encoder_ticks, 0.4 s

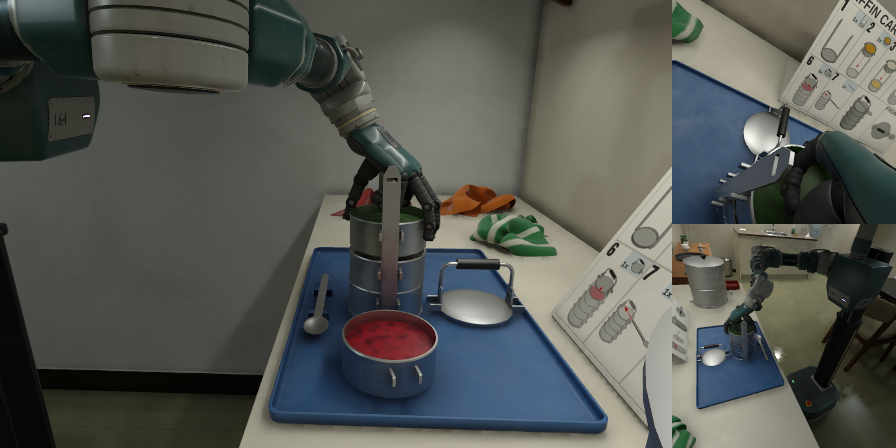R joints 88 34 -93 105 58 -88 95, 558 -63 143, -13 7 -99, 91 -39 -14, 65, tips 9 -8 123, 19 31 85, 3 115 124, -14 112 119, -18 33 81. Torso joints 687. Camera 432 -657 325, 9 95 -30, 100 -9 -1
3045,2440,988,3238,2708,1052,3130,65,9,-8,123,19,31,85,3,115,124,-14,112,119,-18,33,81,687

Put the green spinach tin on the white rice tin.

3036,2438,984,3234,2697,1058,3133,50,6,15,125,19,31,86,4,98,127,-13,98,123,-17,33,81,687
